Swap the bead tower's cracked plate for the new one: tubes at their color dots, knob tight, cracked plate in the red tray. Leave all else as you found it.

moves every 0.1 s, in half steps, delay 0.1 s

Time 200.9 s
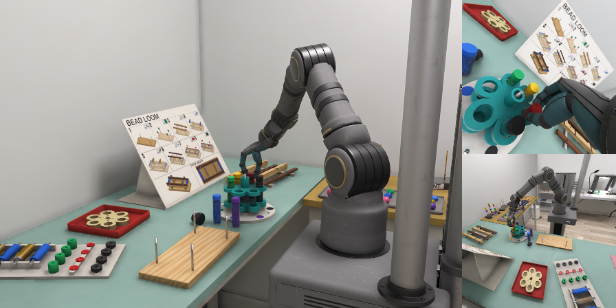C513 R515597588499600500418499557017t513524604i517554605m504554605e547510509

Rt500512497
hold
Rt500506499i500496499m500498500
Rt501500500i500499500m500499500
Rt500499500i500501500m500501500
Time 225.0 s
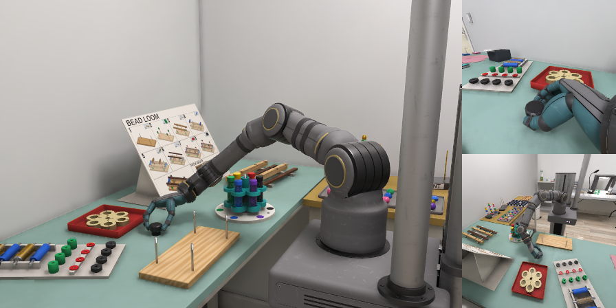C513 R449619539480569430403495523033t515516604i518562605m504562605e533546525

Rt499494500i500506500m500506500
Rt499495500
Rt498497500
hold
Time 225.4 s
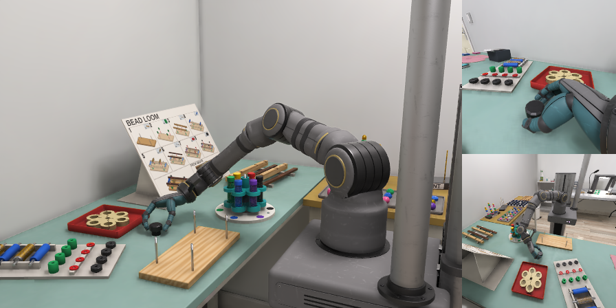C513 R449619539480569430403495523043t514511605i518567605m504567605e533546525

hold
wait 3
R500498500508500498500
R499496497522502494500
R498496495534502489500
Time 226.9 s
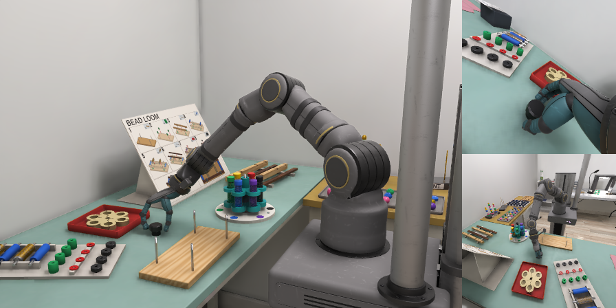C513 R449619539492596474403498523046t513510604i518568605m504569605e531527515

R498498495544502486500
R498496495536500488500
R499496497522500494500
hold
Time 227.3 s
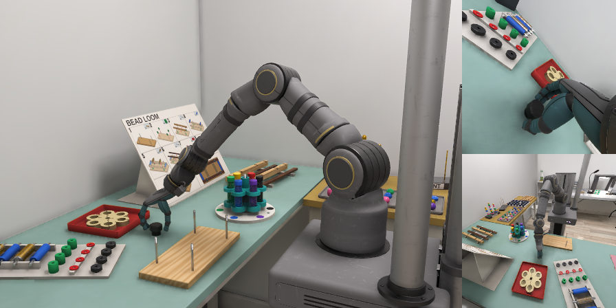C513 R449619538500600498403500523046t513510604i518568605m504569605e527521507

R500500500503500499500
hold
hold
Rt500504500i500497500m500497500
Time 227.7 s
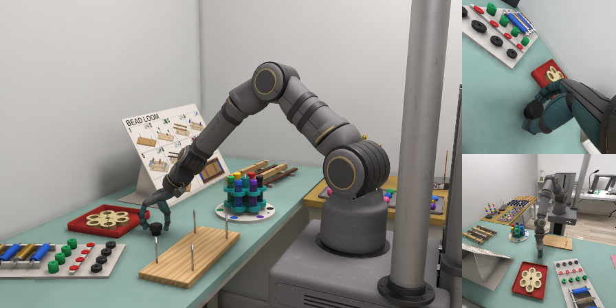C513 R449619538500600500403500523046t513510604i518568605m504569605e526520506

Rt500506500i500495500m500495500
Ri500495500
Rt500505500i500495500m500495500
Rt500504500i500495500m500495500
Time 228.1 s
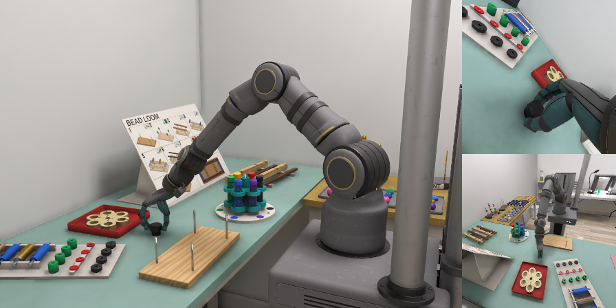C513 R449619538500600500403500523036t513515605i518564605m504564605e526520506

Rt500504500
Rm500499500
Rt501510498i500495499m500498499
Rt501516496i499491498m500496499
hold
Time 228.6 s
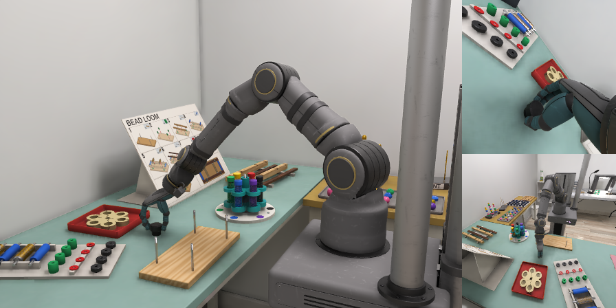C513 R449619538500600500403500523031t513517605i518560605m504562605e526520506

R500498500t501516496i499489497m500493498
R500488500i500488497
R503474502500498500500
R515456510500488500500
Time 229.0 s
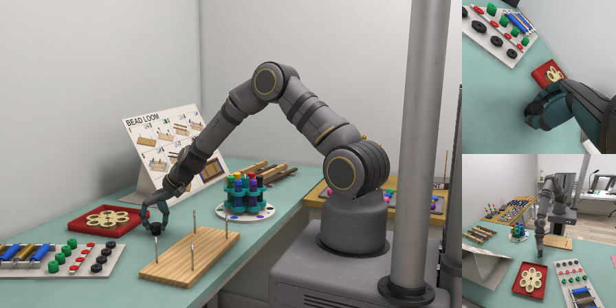C513 R449618538500600500403500523029t513519604i518560605m503561605e526520505

R531442522500474500500
R555436537500464500500
R573436550500460500500
R589442558500460500500t501515497i499490498e562482521
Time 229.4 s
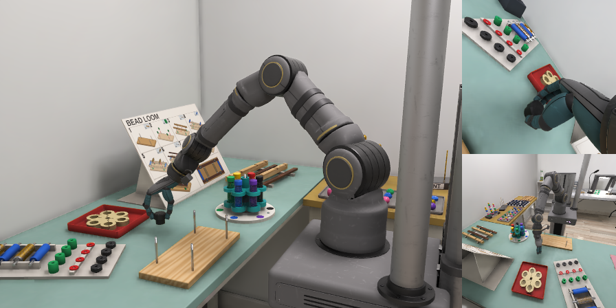C513 R453610541500600500401500512029t513519604i518559605m503561605e531516506

R596448562500460500500e556488519
R598450566500460500500
R598452566498460499500t501514497i499491498m500494499
R598452566498460499500t501512497i500492498m500495499
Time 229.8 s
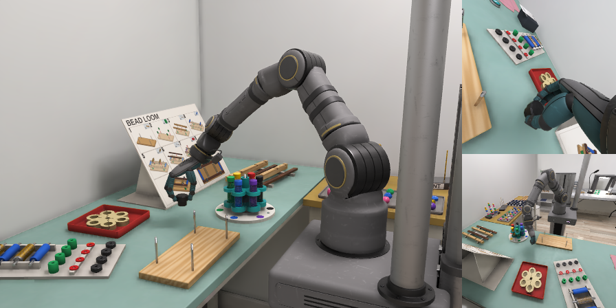C513 R468601551500600501401500488029t513519605i518559605m503561605e541513509

R598454563498458499500t500511497i500493498
R599454564500458500500t500510498i500494499m501496499
R599454564500460500500t500510498
R599454564501460498500t501512498i499493499
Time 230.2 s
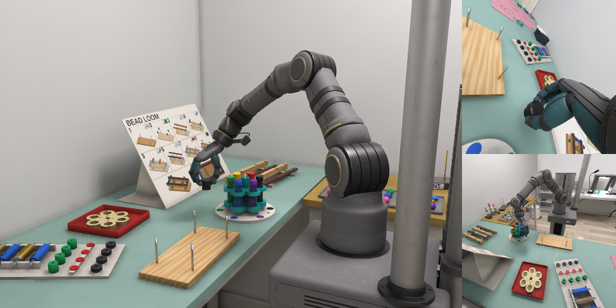C513 R485593562500600500406500465029t513518604i518559605m503561605e548515514

R598456563499460497500t501513497
R594464561499460497500
R585474557498460499500t501511498
R565494543500460500500
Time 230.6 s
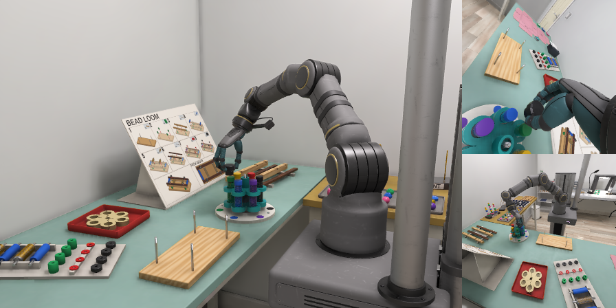C513 R501585573500600500417500444029t513518604i518559606m504561605e552521520

R545510530500462500500t501510498i500493498
R524514515500472500500i500494498
Rt501510498m500496499
Rt501511498
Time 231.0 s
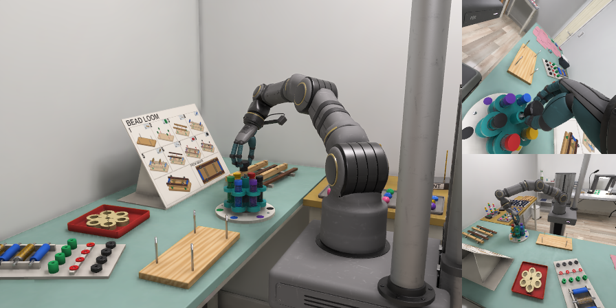C513 R510585579500600500431500428029t513518604i518559605m504561605e552531526

Rt501513497i499492498m500495498
Rt501515496i499491498m500494498
hold
R499504497t501516496i500490498
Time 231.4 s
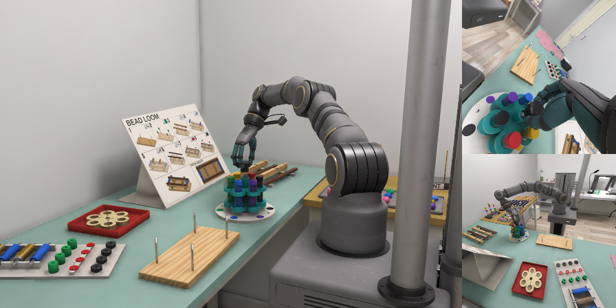C513 R511586579500600500433500426029t513518604i518559605m504561605e551532527

R499510497
R502518497m500494498
R501522498
R500520500
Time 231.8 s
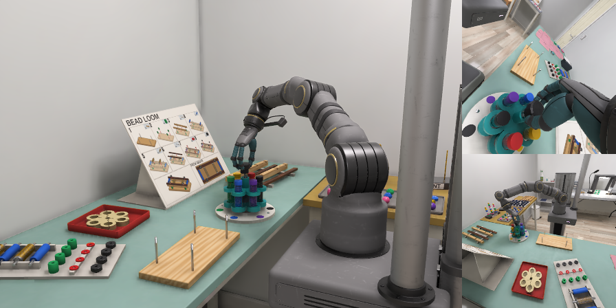C513 R511587579500600500433500426029t513519604i518559605m503561605e552532527

hold
R498506499500518500500t501515497i499491498
R497502498500544500500
R497502498500578500500
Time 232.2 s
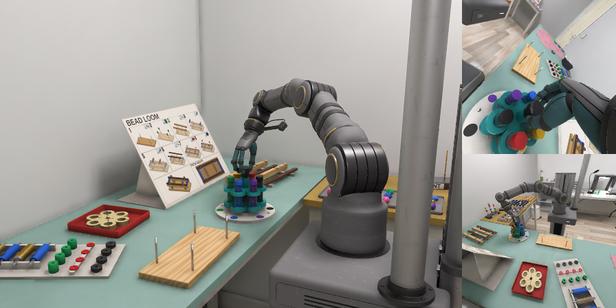C513 R511590579500600500431500427029t513518604i518559605m503560605e552532527

R496502500500606500500
R496502500500626500500t501514497i499493498m500496499
R496502500500634500500
R496502500500638500500
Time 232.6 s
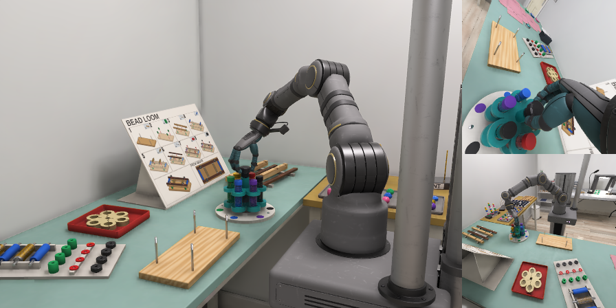C513 R511590578500600500404500473029t513518605i518558605m503560605e558517518

R496502503500638500500t501515496
R496502503500632500500t501516496i500492498
R499502502500624500500m501495499
R499504502502616501500t501516496i500491498
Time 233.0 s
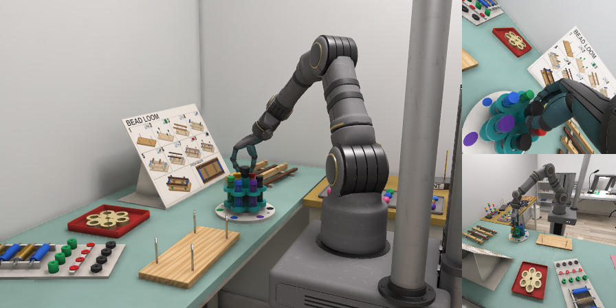C513 R510590578501600500413501550029t513518604i517559605m503560605e556505504

R498504503502606501500m501494499
R498504503502600501500i499490498
R498506503500598500500e389518445
R498506503499606497500
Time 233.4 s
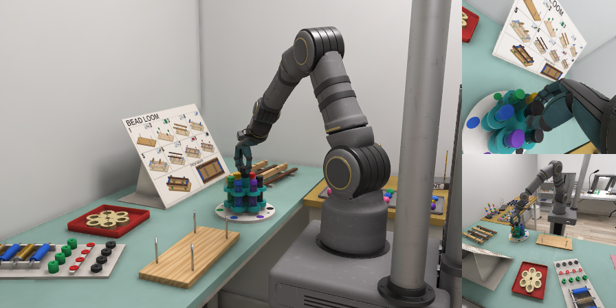C513 R510590579500600499461501592028t512519604i518559605m504561605e545502493

R500504504499614497500
R500502504500624496500
R502502505503632495500
R503502504503636495500
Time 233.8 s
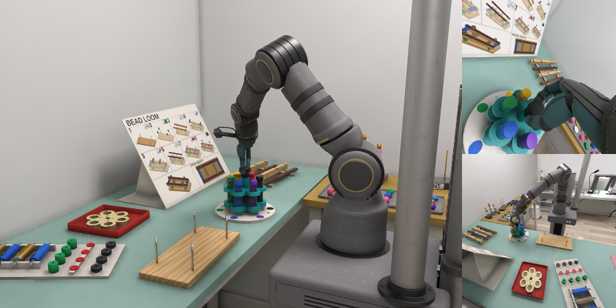C513 R510590579498600499523502597029t513519604i518559605m504561605e524510485

R503502504500638496500
R503502502499638497500
R504504500499636497500
R503504499497624496500
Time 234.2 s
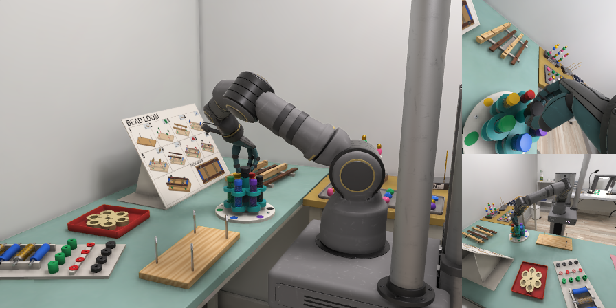C513 R510589580499600501586501551029t512518604i518558605m504560605e510528490

R504504497497604498500
R504504497497570498500t503515497i499492498
hold
hold
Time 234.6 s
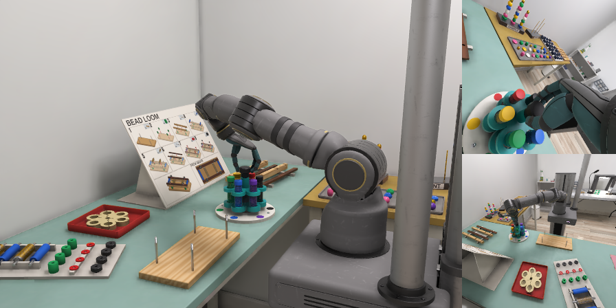C513 R511590580500600501600500491029t512518604i518559605m504560605e513540507

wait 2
R499500497t501511498i500494499m500496499
R497500496t501504500i500498500m500499500
R497498496t500499500i500501500m500501500
R497500496498496499500t500499500i500501500m500501500
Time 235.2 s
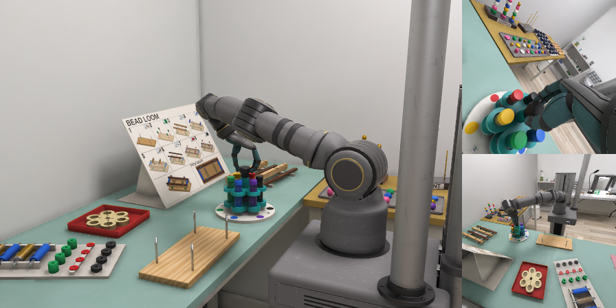C513 R511590580500600501599500485030t513517604i518559605m504560605e515541509

R497500496500472500500t500498500i500502500m500502500
R499500497500440500500t500498500i500502500m500502500
R499498497500406500500t499495500i499505500m500505500
R498498499500382500500i500507500m500505500
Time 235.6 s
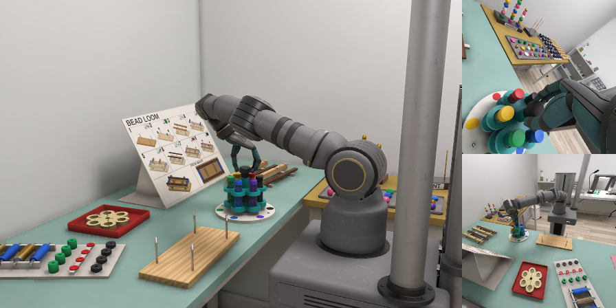C513 R510590580500600501600500498034t513515605i518562605m504563605e512538504

R498500499499368497500e497414391
R499500497501362498500i500503500
R499500497501360498500t500499500
R500500496501362498500
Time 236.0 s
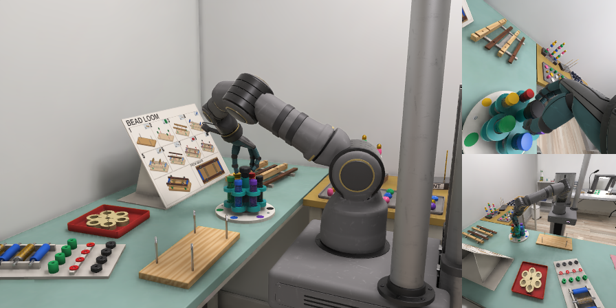C513 R510589580499600500577501564044t512511605i518568605m504567605e511525487

R499502497501366498500
R499502497502370501500
R498498499502380501500
R499490502503390502500e634454556
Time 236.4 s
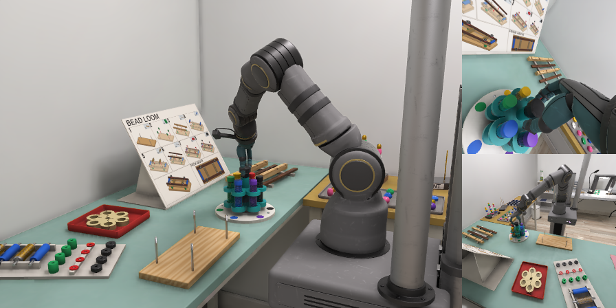C513 R510591579501600498509502600044t512511605i517568605m504567605e527507486

R499488502504398500500e615478552
R501490503502398501500e598494554
R501492503502394501500
R500494504501386503500
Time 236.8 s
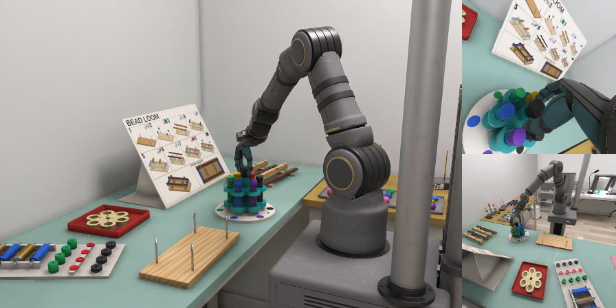C513 R510590578502600499449502586044t512511605i517568605m504567605e547502495

R498496503500376504500
R498498503498368503500
R501498503498362503500
R503498502496362503500
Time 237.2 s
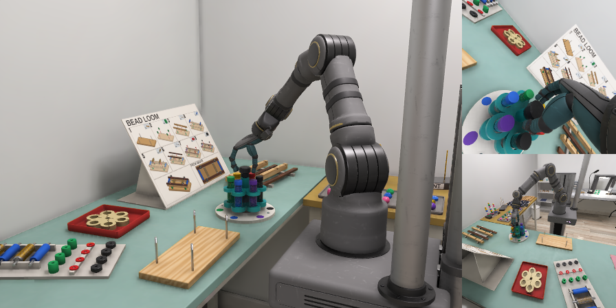C513 R510590579502600501406501534044t512511605i517568605m504567605e556506506

R504500500497362501500
R504502500497372501500
R503502499498386499500
R504502500498416499500
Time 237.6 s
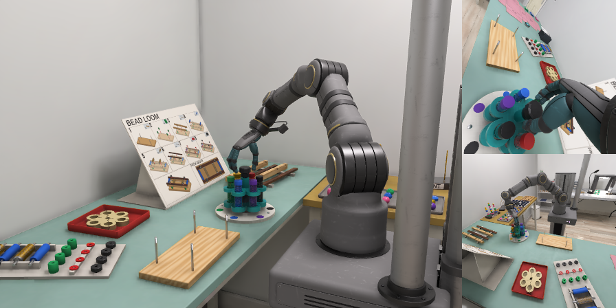C513 R510589579500600501410501456044t512511605i517568605m504567605e556521521

R503500499500452500500
hold
R500498500
hold
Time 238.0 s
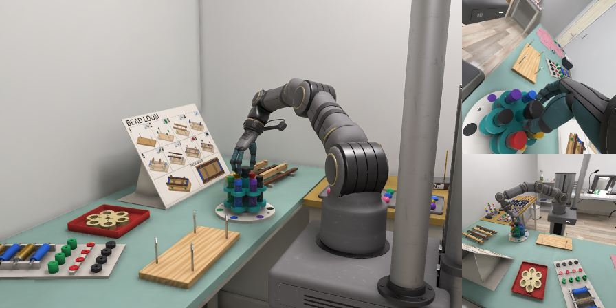C513 R511590579500600500433500426044t512511605i517568605m504567605e551532527

hold
Rt500503500i500497500m500497500
Rt500505500i500495500m500495500
Rt500505500m500495500
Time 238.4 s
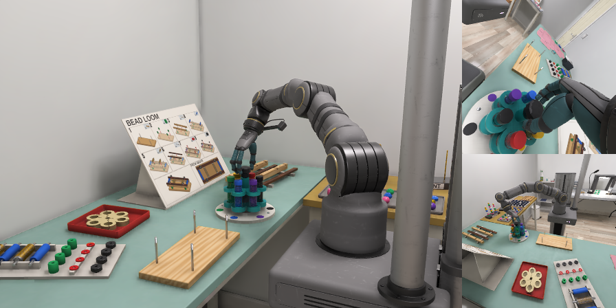C513 R511590579500600500433500426042t512512605i517567605m504566605e551533527

R498498499500504500500t500505500i500495500m500495500
R498498499500528500500t500505500i500495500m500496500
R498498499500558500500t500501500i500498500m500499500
R498498499500594500500t500505499i500497499m500499499
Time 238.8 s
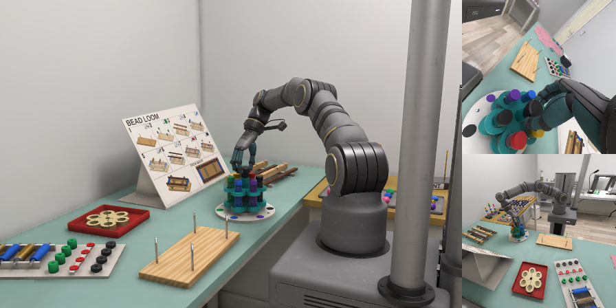C513 R511590579500600500427500432032t512516605i517561605m504561606e552531527

R498498499500618500500t501512497i500493498m500496498
R498500499499632502500t502519495i500489497m500494498
R498500499499636502500
R498498499500636500500t503520495i500489498m500494499
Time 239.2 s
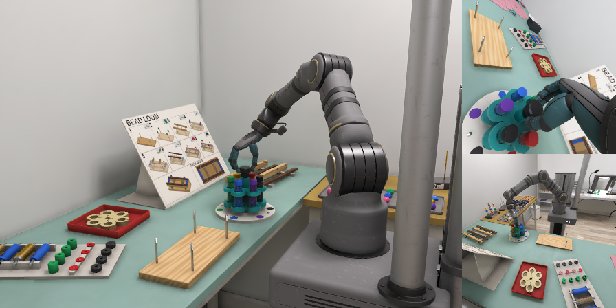C513 R510590579500600500400500492029t512517604i518560605m504559605e558516517

R498498499500636500500
R498500499500630500500
R498500499502622501500t503519495i499489497
R497502498502612501500t503517496
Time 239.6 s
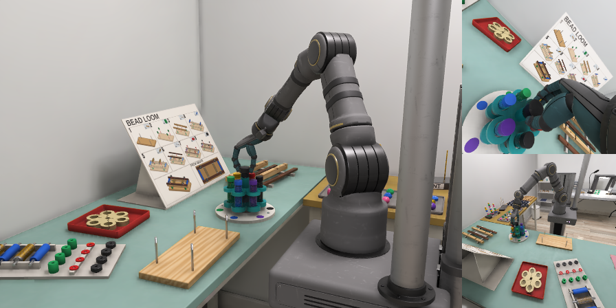C513 R510590579501600499423501564029t512518604i518560605m503560605e556504503

R496502500502602501500t503515496i499489497
R496502500500594500500t503514497i499490498
R496502500498596499500m500494498e383526442
R497502501499606497500t503515497i499489498
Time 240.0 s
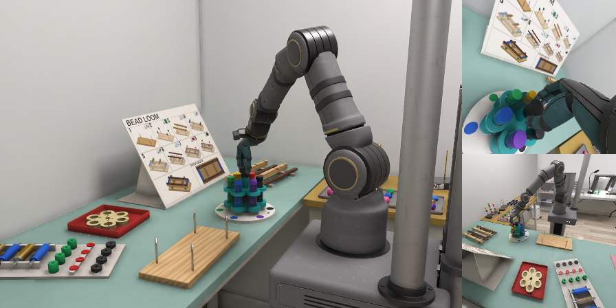C513 R510590579499600499473501596029t512519604i518560605m503560605e543502492

R497500501500616496500
R496500503503626495500
R496500503503632495500t502516496i499488497
R496500503503636495500
